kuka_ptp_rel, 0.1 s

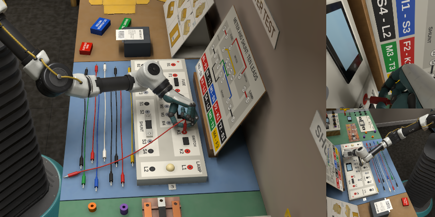R joints 7 46 59 -14 -60 34, 323 -752 59, -45 -52 -73, 70 -71 7, 0, tips 16 36 106, 18 56 109, 7 45 63, -10 43 55, -22 42 50. Torso joints 462. Base. Camera -528 -1319 1131, 57 44 -69, 64 -77 3

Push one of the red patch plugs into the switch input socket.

GRIP(0.0)
